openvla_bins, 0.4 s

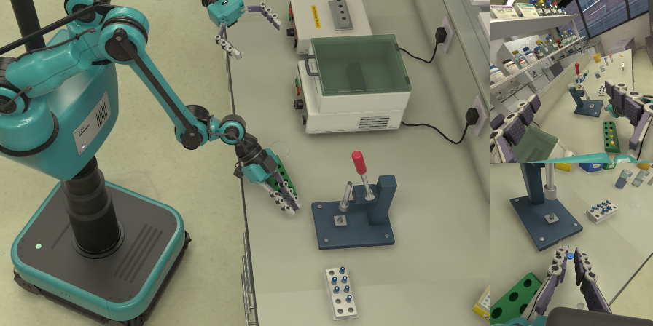R 121 112 1766, 60 77 22, -62 62 -48, 13. L 37 -296 1654, 62 68 -40, -78 60 -19, 116. Camera 1540, 2 -60 -80

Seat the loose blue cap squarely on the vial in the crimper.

194 130 126 127 129 128 19 128 128 128 128 128 128 255
